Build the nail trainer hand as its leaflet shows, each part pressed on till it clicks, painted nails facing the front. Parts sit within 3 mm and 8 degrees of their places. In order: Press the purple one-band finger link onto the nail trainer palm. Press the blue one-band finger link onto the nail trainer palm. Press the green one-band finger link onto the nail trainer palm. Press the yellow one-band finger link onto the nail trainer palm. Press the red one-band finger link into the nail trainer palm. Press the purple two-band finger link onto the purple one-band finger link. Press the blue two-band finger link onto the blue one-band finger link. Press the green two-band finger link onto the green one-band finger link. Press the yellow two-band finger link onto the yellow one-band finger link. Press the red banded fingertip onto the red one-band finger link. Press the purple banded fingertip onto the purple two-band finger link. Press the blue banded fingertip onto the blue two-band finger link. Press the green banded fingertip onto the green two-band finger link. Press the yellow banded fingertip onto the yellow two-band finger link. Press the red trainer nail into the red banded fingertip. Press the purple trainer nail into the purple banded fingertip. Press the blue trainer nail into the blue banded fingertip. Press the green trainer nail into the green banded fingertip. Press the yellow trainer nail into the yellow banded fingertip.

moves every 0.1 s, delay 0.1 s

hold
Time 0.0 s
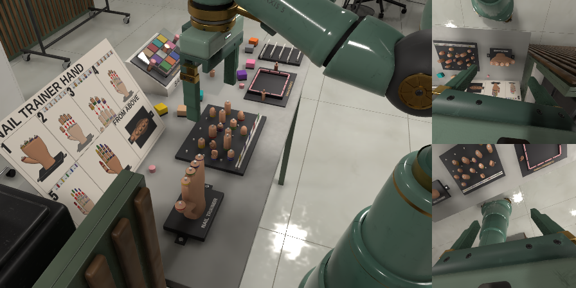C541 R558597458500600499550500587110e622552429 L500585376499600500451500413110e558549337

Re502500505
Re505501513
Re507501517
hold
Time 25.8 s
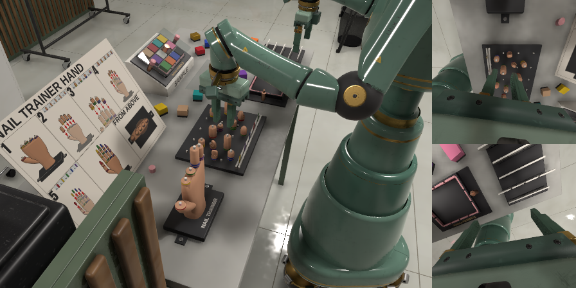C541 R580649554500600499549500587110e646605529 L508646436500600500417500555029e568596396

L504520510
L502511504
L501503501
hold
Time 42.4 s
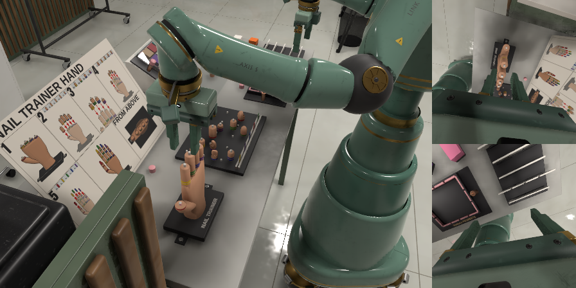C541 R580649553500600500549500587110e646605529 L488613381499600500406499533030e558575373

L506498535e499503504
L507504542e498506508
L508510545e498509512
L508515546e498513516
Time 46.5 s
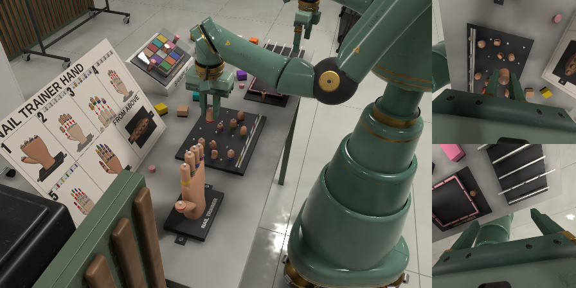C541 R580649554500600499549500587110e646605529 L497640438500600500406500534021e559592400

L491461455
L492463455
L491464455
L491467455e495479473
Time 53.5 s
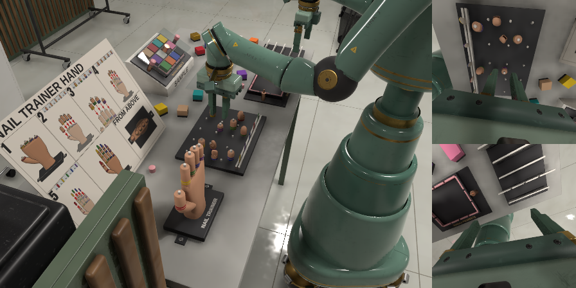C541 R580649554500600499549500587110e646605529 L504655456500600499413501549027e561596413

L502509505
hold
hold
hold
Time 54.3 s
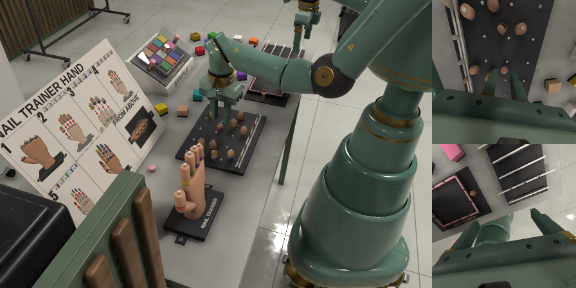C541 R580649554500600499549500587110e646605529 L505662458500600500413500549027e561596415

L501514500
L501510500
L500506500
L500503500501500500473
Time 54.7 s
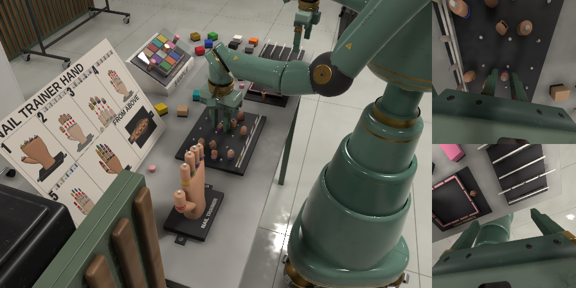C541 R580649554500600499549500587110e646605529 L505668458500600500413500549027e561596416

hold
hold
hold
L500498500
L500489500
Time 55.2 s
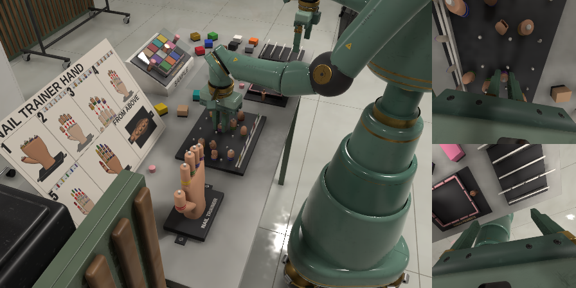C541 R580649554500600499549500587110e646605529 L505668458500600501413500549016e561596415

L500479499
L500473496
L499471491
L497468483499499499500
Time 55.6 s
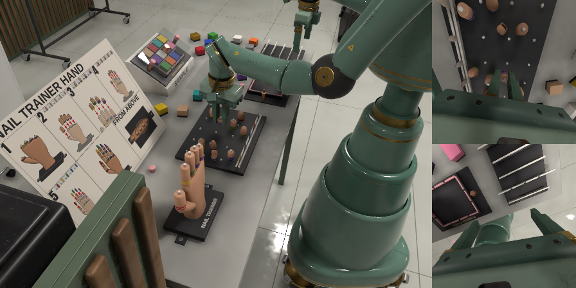C541 R580649554500600499549500587110e646605529 L505659457500600501413499549016e562596411

L495466475499498499500
L493465465500497499500e501496478
L492465458500497500500
L492464454500496500500
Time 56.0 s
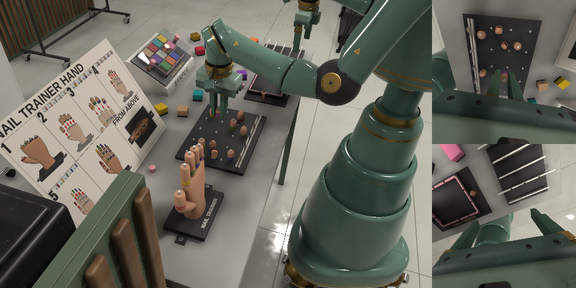C541 R580649554500600499549500587110e646605529 L502643443499600501411499546016e562595402

L491465453499496499500
L491467453499497499500
L491469454500497499500e496484471
L492471454500496499500e497484472
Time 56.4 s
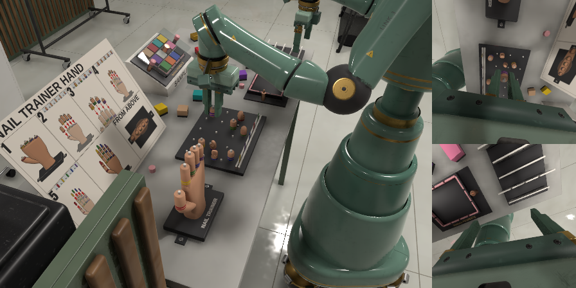C541 R580649554500600499549500587110e646605529 L498628423500600501409499541016e561589388

L492474454500496499500e497482473
L491478453500496500500e499483474
L491483456500497500500e500485479
L493487462499497500500e500488484
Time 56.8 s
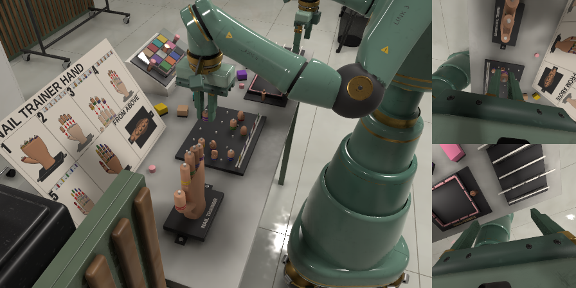C541 R580649554500600499549500587110e646605529 L495620406500600501407499537016e560582378

L495490470499498500500e500491489
L497493480499498500500
L498495488
hold
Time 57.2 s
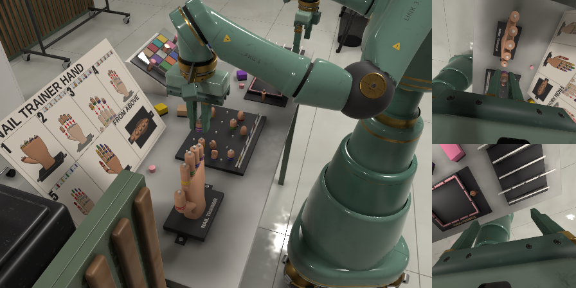C541 R580649554500600499549500587110e646605529 L493616394500600500406500534016e560579374

hold
L500500500
hold
L500501500
L500506500
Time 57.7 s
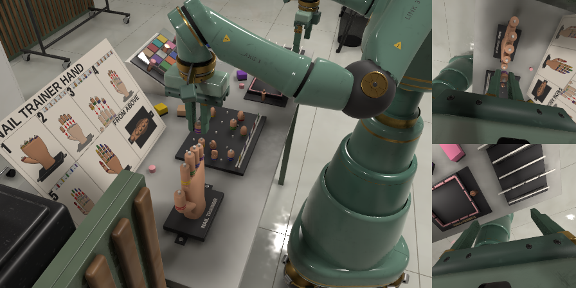C541 R580649554500600499549500587110e646605529 L493616393500600500406500534016e560579374

L500513500
L500516500
L500516500500500500500
L500513500
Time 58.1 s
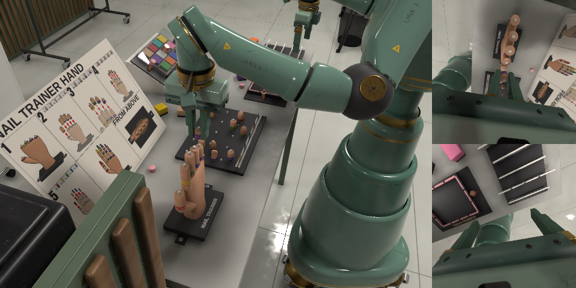C541 R580649554500600499549500587110e646605529 L493621393500600500406500534016e562582377

L500509500e502507507
L500507500
L500506500
L501506500
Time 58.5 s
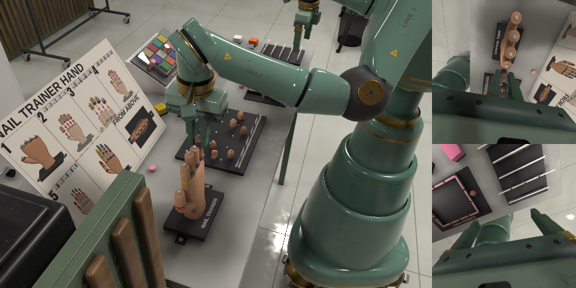C541 R580649554500600499549500587110e646605529 L493625393500600500406500534016e562584379

L501506500
hold
hold
hold
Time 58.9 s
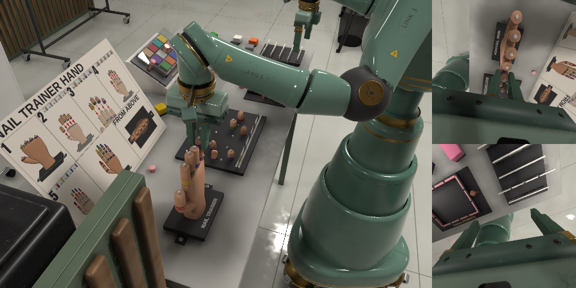C541 R580649554500600499549500587110e646605529 L493626394500600500406500534016e563584379

L500502500
L500500500500500500514
L500500500500500500511
L500498499
L501492500
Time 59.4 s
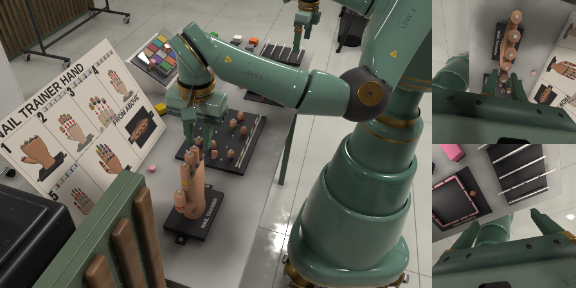C541 R580649554500600499549500587110e646605529 L492626393500600500406500534027e563584379

L501485500
L500480500
L500478500
L501481503501499500500e496491493
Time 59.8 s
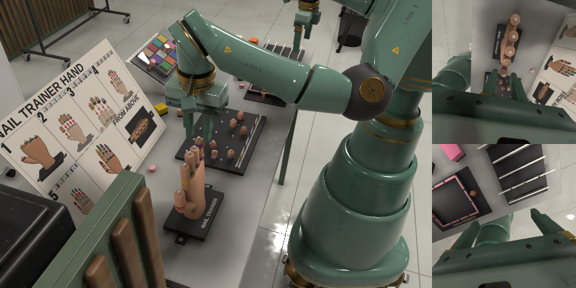C541 R580649553500600499549500587110e646605529 L493619393500600500406500534027e561581375

L503485505501497500500e497493495
L506491510500494499500e499495496
L509498515500492499500
L512505522500489500500
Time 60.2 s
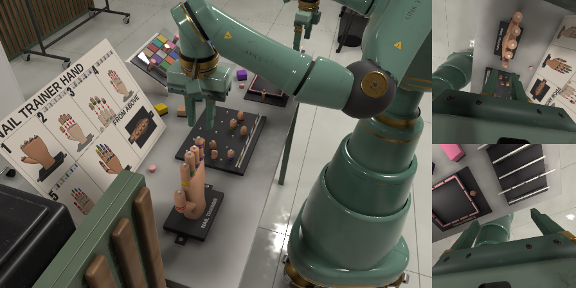C541 R580649554500600499549500587110e646605529 L495615398500600500403500526027e561579374

L515512527500487500500
L517521529500486500500e509515510
L517529529500485500500e512521516
L517536529500485500500e515524521
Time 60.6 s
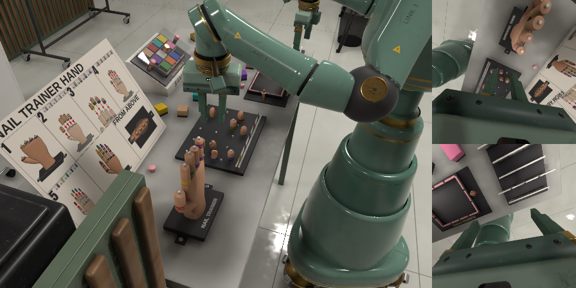C541 R580649554500600499549500587110e646605529 L502625411500600500400500503027e565584377

L516540528500486500500e517524524
L517543528500486500500e518524525
L516543528500486500500e518521525
L514540524500488500500e515516521
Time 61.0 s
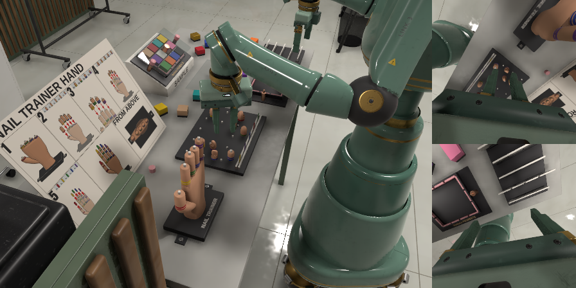C541 R580649554500600499549500587110e646605529 L508642422500600500401500484027e572594388

L511537519500491500500e512512517
L508531512500494500500e509509512
L504523507500496501500
L502512503
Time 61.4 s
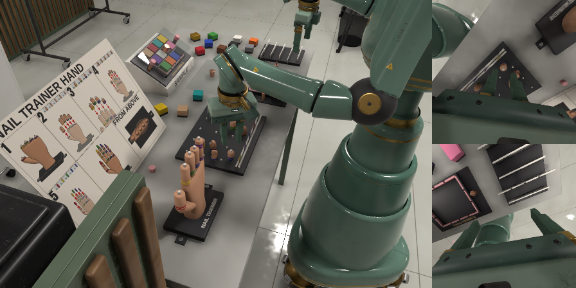C541 R580649554500600499549500587110e646605529 L512656428500600500404500473027e576598394

L501504501
hold
hold
L500507500
L500514500
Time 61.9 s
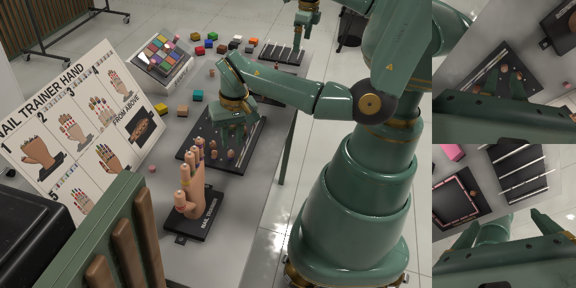C541 R580649554500600499549500587110e646605529 L512657428500600500404500473027e576598394

L500517500
L500517500501501500500
L500514500
L500510500
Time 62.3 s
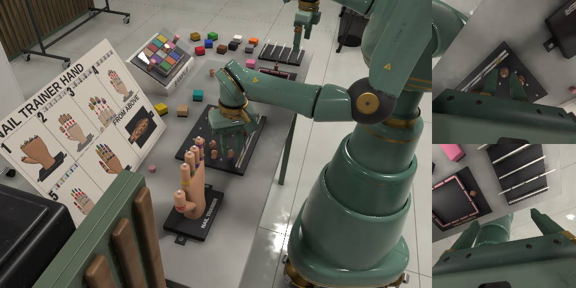C541 R580649554500600499549500587110e646605529 L512665428501600501403501474027e575599395

L500506500
L500503500500499500473
hold
hold
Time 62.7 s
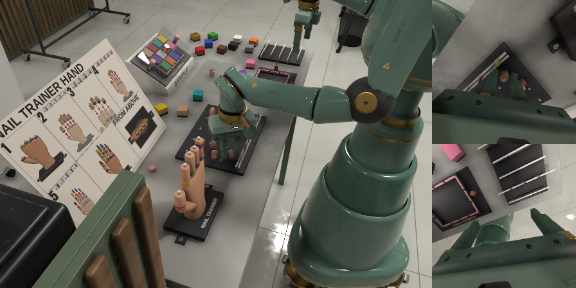C541 R580649554500600499549500587110e646605529 L512667428500600501404501473016e575599396

hold
L501498500
L501490500
L500481499
L500472499
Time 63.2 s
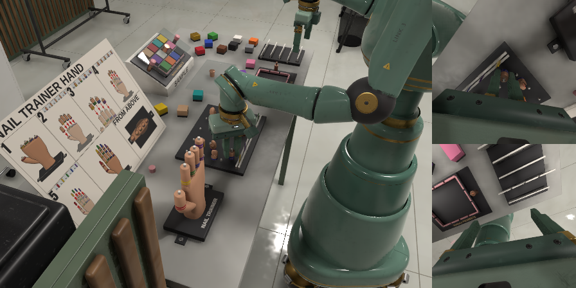C541 R580649554500600499549500587110e646605529 L512664428500600501404500473016e576599395

L500464499500501500500
L498458497500502499500e497497495
L496455492500503499500
L492452485500506499500
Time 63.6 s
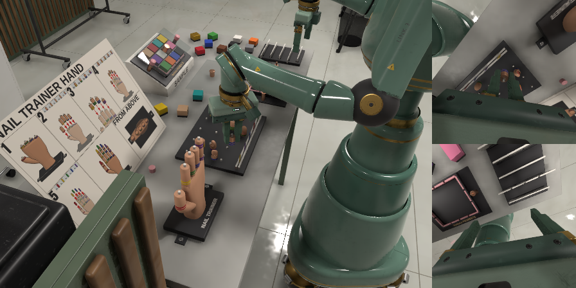C541 R580649554500600499549500587110e646605529 L511648427500600501403500475016e575597391

L488450478500510499500
L484452469500514499500e479478475
L480455462500516500500e479472471
L478458459500517500500e479464466
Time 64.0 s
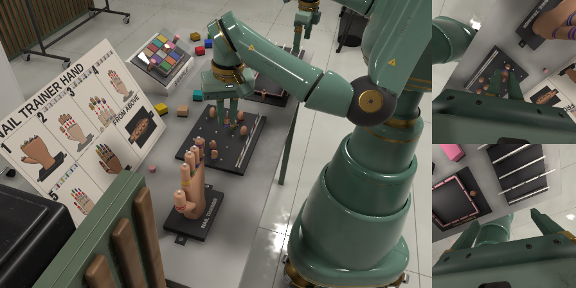C541 R580649554500600499549500587110e646605529 L504625414500600501400500495016e567588380

L479463459500518500500
L479472459500518500500
L480480461500517500500
L482487467500514500500e492484490
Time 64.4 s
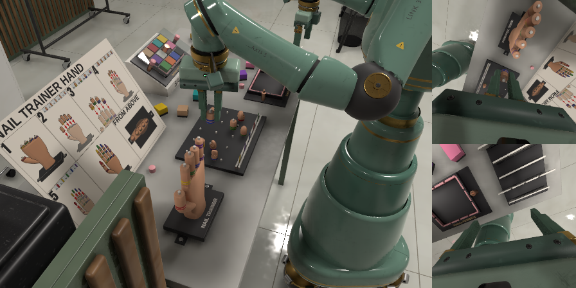C541 R580649553500600499549500587110e646605529 L496614399501600501402500518016e561576371

L486492474500511501500
L491496482499508501500
L495498489499505500500
L498499495
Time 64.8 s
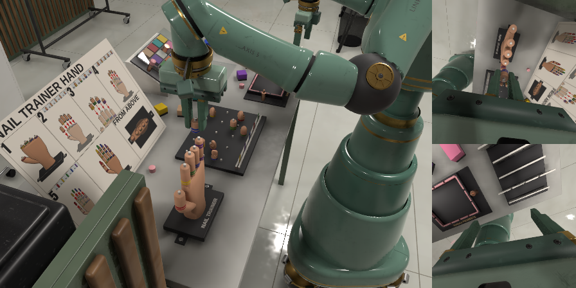C541 R580649553500600499549500587110e646605529 L491611389501600501406500533016e559573370

hold
L500500500500500501500
hold
hold
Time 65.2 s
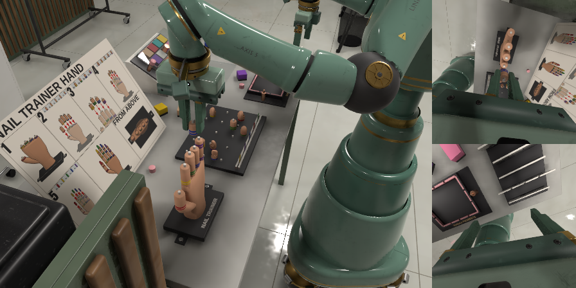C541 R580649553500600499549500587110e646605529 L491611388500600501406500534016e559573370

L500507500
L500515501
L500518500499500500500
L500517500
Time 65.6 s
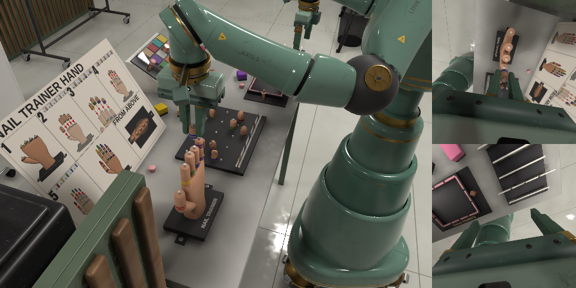C541 R580649554500600499549500587110e646605529 L491615388500600501406500534016e560576372

L501514500
L501510500
L500507500e501506506
L500506500
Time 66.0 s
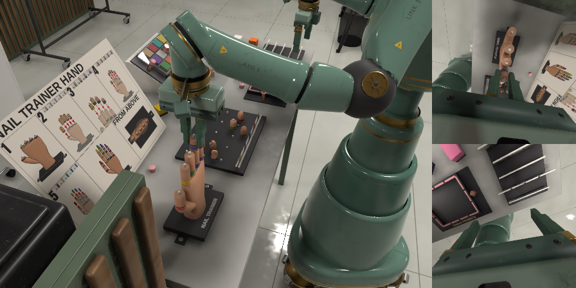C541 R580649553500600499549500587110e646605529 L491621388500600500406500534016e561579375

L500505500
L500506500
hold
hold
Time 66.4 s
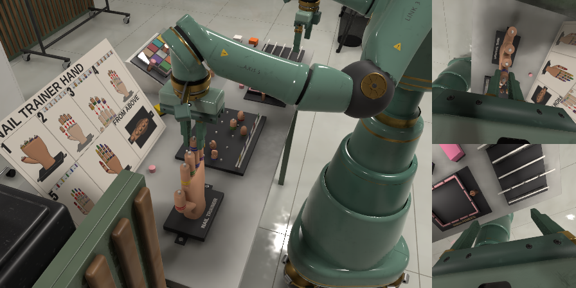C541 R580649554500600499549500587110e646605529 L491621388500600500406500534016e561580375

hold
L500503500
L500501500500499500515
L500500500500499500511
L500500500500500500500
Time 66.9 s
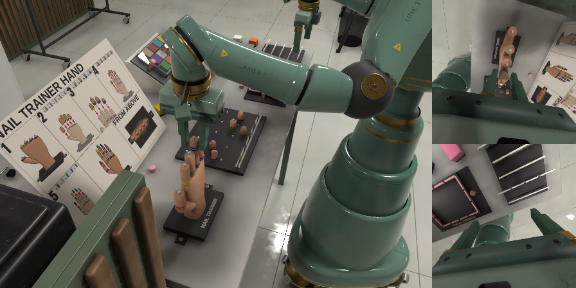C541 R580649553500600499549500587110e646605529 L490622388500600500406500533027e561580375

L501499500
L501497500
L500491500
L500485500
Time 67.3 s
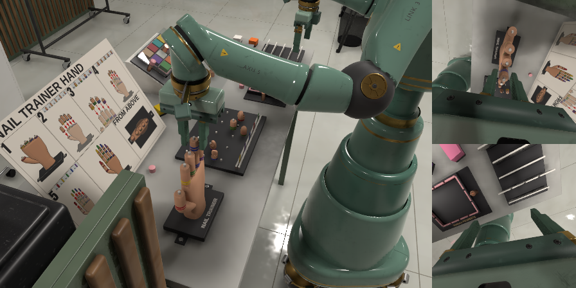C541 R580649554500600499549500587110e646605529 L491620388500600500406500533027e560579374

L500480500
L501479500
L501482504
L503487508e497494496
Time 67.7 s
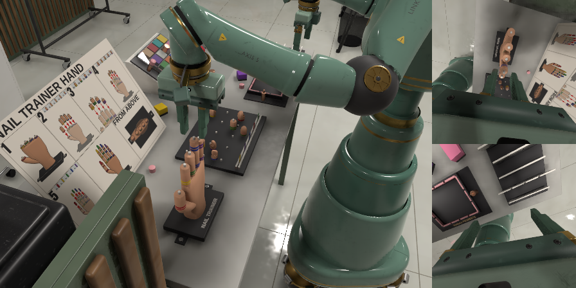C541 R580649553500600499549500587110e646605529 L491611389500600499406500533027e559574371

L505493516501499500500e499498499
L508498524501498499500e499500501
L512504533500497499500e499504504
L514510541500497500500e500508508
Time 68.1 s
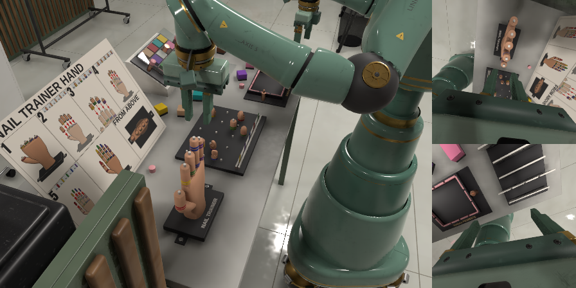C541 R580649553500600499549500587110e646605529 L495612401500600500405501530027e558574371

L515516544500497500500e500513513
L515520544501497500500e501517518
L515526545501497500500e503521523
L515530544500497500500e505523527
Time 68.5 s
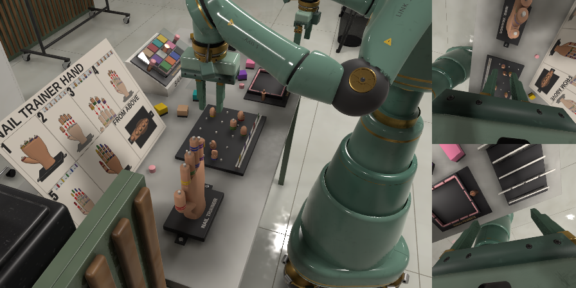C541 R580649553500600499549500587110e646605529 L500620417500600500404500526027e559581378

L515533544500497500500e507525530
L515534544500497500500e509525532
L516536545501497500500e510523533
L515535544501497501500e511520533
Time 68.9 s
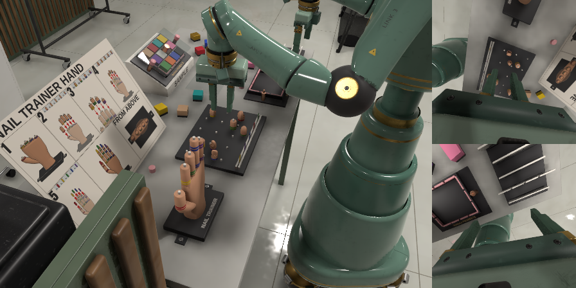C541 R580649554500600499549500587110e646605529 L507635437501600500402501522027e562591392

L515534544500497501500
L515532543500497500500
L513529536
L510526529500499501500
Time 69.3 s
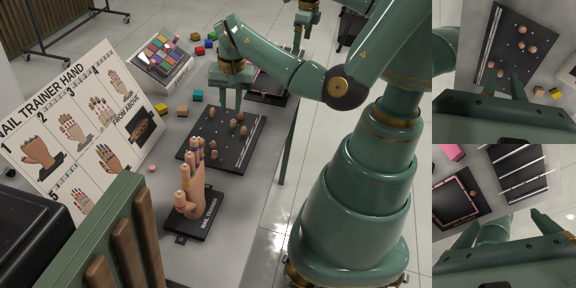C541 R580649554500600499549500587110e646605529 L513649455501600500402501518027e565597406

L507521519500499501500
L504515511
L502508504501499500500
hold
